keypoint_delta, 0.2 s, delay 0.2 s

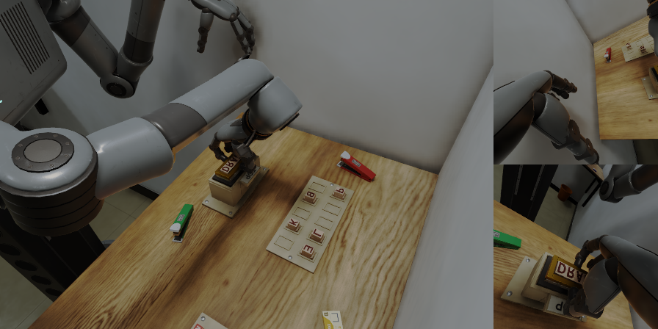R -60 530 532, 0 100 0, -73 -1 68, 18, tips 17 22 108, 26 69 109, 6 44 66, -13 41 58. L -78 373 777, 0 100 0, -99 0 12, 96, tips 17 13 122, 29 -106 123, 6 -107 125, -18 -107 121. Base. Camera 605, -5 71 71, 100 6 0

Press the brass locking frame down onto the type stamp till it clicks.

R499504500504500496497500503t500498500i500501500m500500501r500499501 L500500500
